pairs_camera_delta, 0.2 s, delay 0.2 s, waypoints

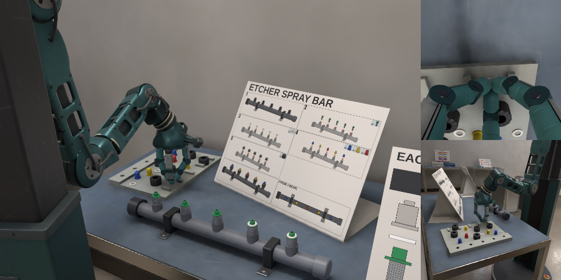R -104 102 1163, 1 94 34, -90 16 -40, 3, tips 0 -9 153, 8 5 154, -9 5 153. Base. Camera 556, -6 -93 -37

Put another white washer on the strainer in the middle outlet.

position x=-1 y=-12 z=-5 rotation rx=-0.2 ry=+0.0 rz=+0.3 grip=-2 thumb thumb_x=+0 thumb_y=+5 thumb_z=-3 index index_x=-9 index_y=-5 index_z=-5 middle middle_x=+9 middle_y=-5 middle_z=-5 | base forward=+0 left=+0 turn_left=+0.0
